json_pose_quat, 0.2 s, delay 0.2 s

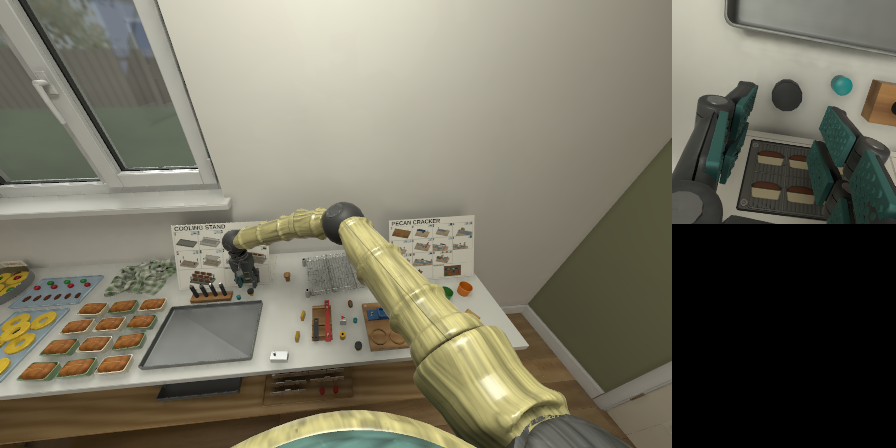R 860 150 78, -1 0 -100, 33 94 0, 52. Base. Camera 134 -26 868, 77 -24 -60, -30 -95 0
{"arm": {"position": [0.860, 0.150, 0.078], "rotation": [0.007, -0.169, -0.986, 0.001], "gripper": 0.052}, "base": [0.000, 0.000, 0.000]}

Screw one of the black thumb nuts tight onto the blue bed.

{"arm": {"position": [0.858, 0.151, 0.072], "rotation": [0.001, -0.169, -0.986, 0.001], "gripper": 0.039}}
